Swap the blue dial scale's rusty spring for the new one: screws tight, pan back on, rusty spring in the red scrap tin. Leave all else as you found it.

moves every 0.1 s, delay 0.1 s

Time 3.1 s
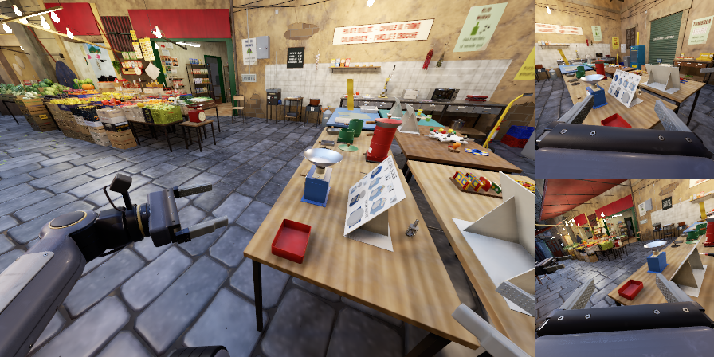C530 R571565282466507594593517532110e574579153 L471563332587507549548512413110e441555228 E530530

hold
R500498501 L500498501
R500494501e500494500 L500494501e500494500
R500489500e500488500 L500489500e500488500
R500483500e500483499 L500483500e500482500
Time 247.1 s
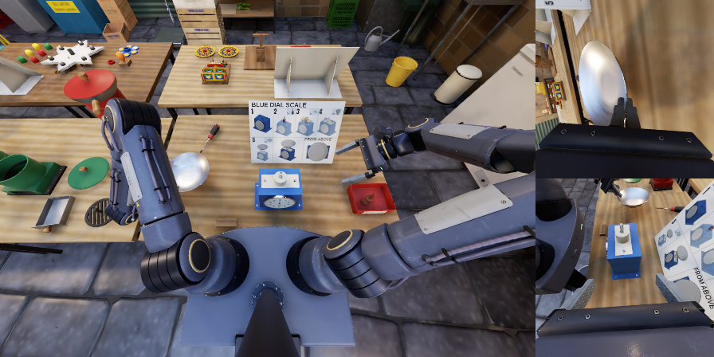C562 R562634333428570500500500600109e596543273 L402677334528570566473572436002e421577329 E500562

L551471497501515500500
L553470497502515499500
L551470497502516499500e539466484
L550470496501516499500e543467480
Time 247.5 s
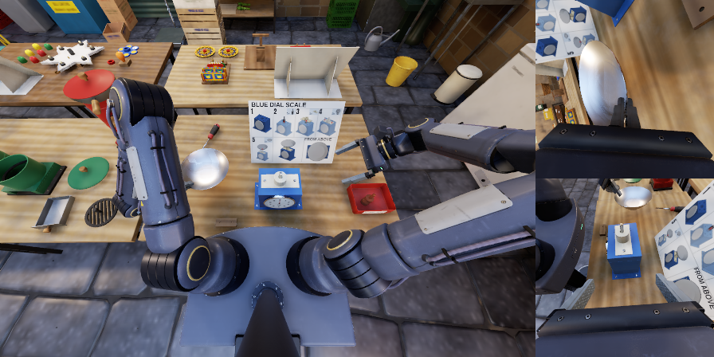C562 R562634333428570500500500600109e595543273 L426664333543570558458572444002e440560323 E500562

L552470496501516499500
L552470496501516499500
L552469496501516499500e544469461
L551469496501516499500e544473458
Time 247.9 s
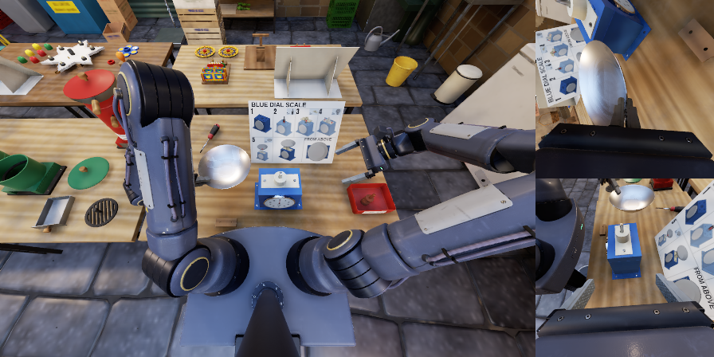C562 R562634333428570500500500600109e595543273 L447652331555570546446571455002e459546309 E500562

L551470496501516499500e539477455
L550470496501516498500e535481452
L551469496501516498500
L550470496501515498500
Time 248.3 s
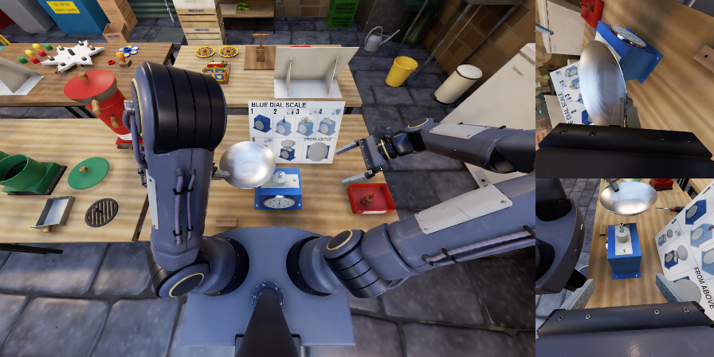C562 R562634333428570500500500600109e595543273 L468640330564570532438571468002e475538289 E500562

L550470495501516498500e524491454
L547472495501515499500
L541477496501513499500
L527491497501508498500
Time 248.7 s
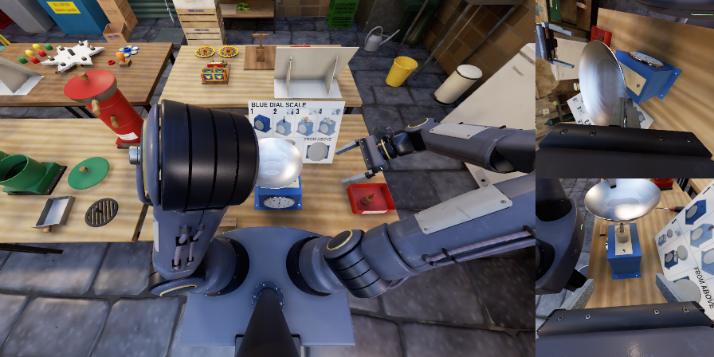C562 R562634333428570500500500600109e595543273 L487629328569570519432571482002e484536272 E500562

L512503498501504498500
L502507499
L500504499
R499499498 L499500499
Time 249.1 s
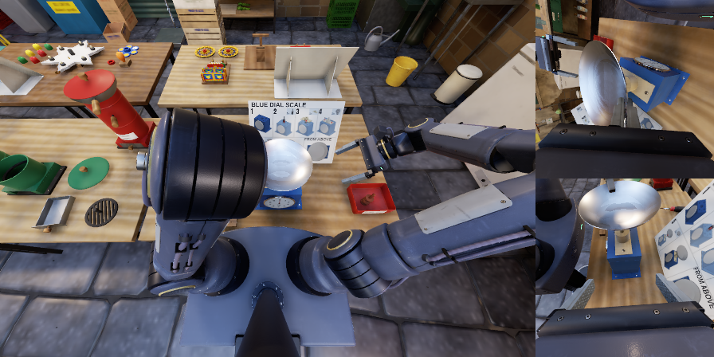C562 R562634333428570500500500600109e595543273 L491631328570570516432572484002e485537272 E500562

L499499499500500498500
hold
hold
hold
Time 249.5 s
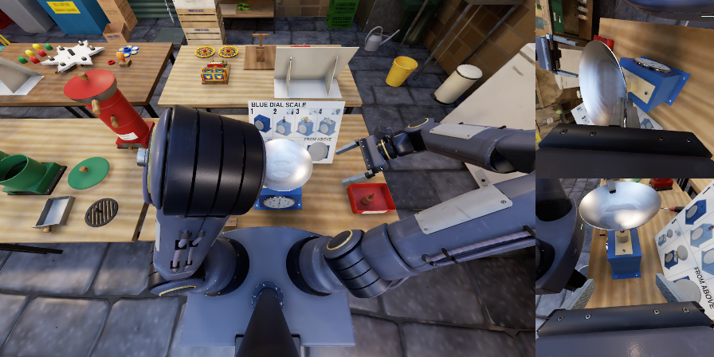C562 R562634333428570500500500600109e595543273 L491631328570569516433572484002e484537273 E500562

hold
hold
L498498499
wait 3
L498503498500500499500
L498508498
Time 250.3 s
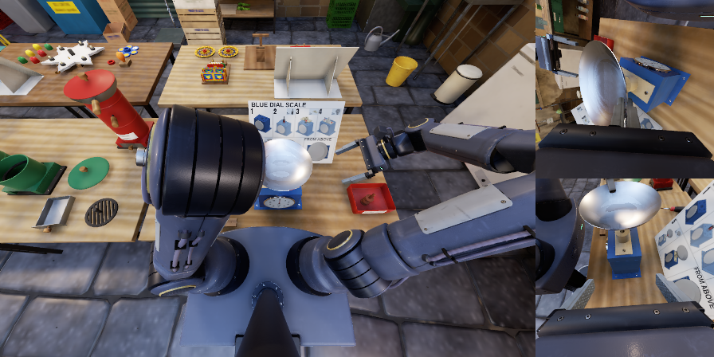C562 R562634333428570500500500600109e595543273 L491632328570569516433572484002e484537274 E500562

L498511498e504506513
L498509499500500499500e505506512
L499505499e502503507
Le500500502
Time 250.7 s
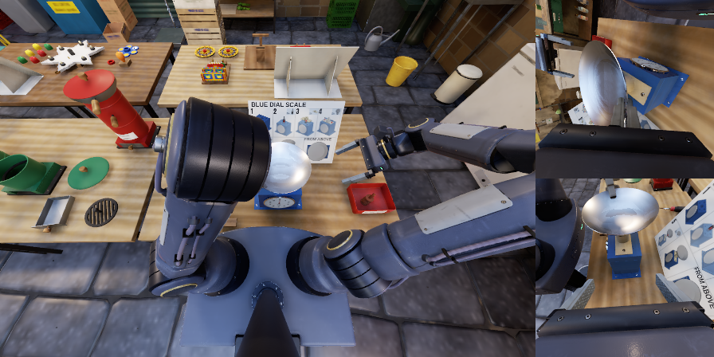C562 R562634333428569500500500600109e595543273 L490635327571569516433572484002e485539278 E500562

hold
hold
L498502499
L499505499500500500537
L499504499
